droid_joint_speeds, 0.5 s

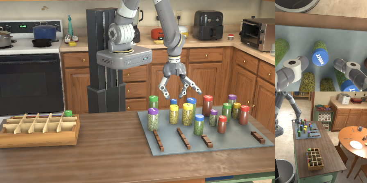R joints 0 23 -2 129 -2 32 -73, 474 -1 111, 2 4 -100, 53 84 4, 44, tips 0 -35 176, 30 125 157, 0 32 178, -30 124 157. Torso joints 885. Base. Camera 1414 -1100 660, -69 63 -35, 67 74 0

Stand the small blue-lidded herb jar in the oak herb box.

[0.01, 0.09, 0.02, 0.00, 0.04, -0.11, 0.02, 0.71, 0.000, 0.000, 0.000, 0.000, 0.000, 0.000, 0.000, 0.000, 0.000, 0.000, 0.000, 0.000, 0.000, 0.000, 0.000, 0.000]
